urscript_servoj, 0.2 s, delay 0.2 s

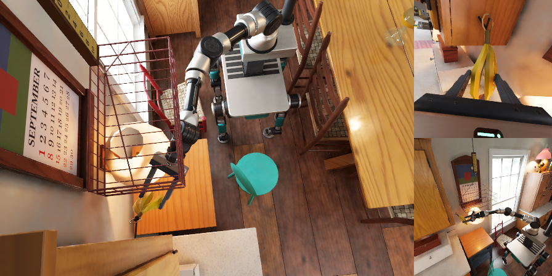R joints 59 73 78 47 68 -34 42, 765 -541 382, 75 -56 -36, -57 -82 8, 71. Torso joints 325. Camera 889 -313 1449, -30 -1 -95, 10 99 -4
servoj([1.0303, 1.2667, 1.3641, 0.8273, 1.1897, -0.5899, 0.7270])
rq_move(114)
set_torso([0.325])

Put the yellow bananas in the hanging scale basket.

servoj([1.0915, 1.2310, 1.3517, 0.9565, 1.0108, -0.5729, 0.9840])
rq_move(129)
